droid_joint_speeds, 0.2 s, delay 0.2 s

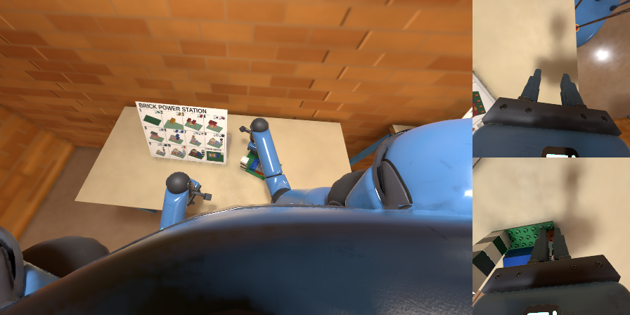R joints -3 6 100 0 -105 134, 470 -199 764, 0 0 -100, 75 -66 0, 14. L joints -21 -21 133 0 -112 70, 279 140 807, 0 0 -100, -76 66 0, 40. Torso joints 631. Base. Camera 90 -13 1535, 42 -9 -90, -22 -98 0

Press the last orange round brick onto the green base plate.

[0.00, 0.00, 0.00, 0.00, 0.00, 0.00, 0.69, 0.00, 0.00, 0.00, 0.00, 0.00, 0.00, 0.57, 0.001, 0.000, 0.000, 0.00]
